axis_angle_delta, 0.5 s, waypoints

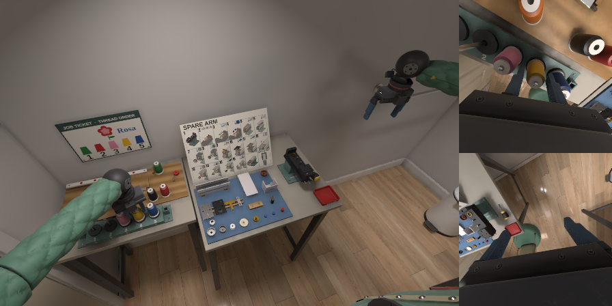R 755 -341 1189, 0 0 -100, 0 -100 0, 110. L 597 676 926, 1 0 -100, 44 -90 0, 44. Base. Camera 125 361 1722, 68 -9 -73, -13 -99 0

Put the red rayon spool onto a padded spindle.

right position: 0.0 0.0 0.0
left position: 0.0 -0.1 3.9; rotation: 0.58 -0.81 -0.04 0.1
base: 0.0 0.0 0.0
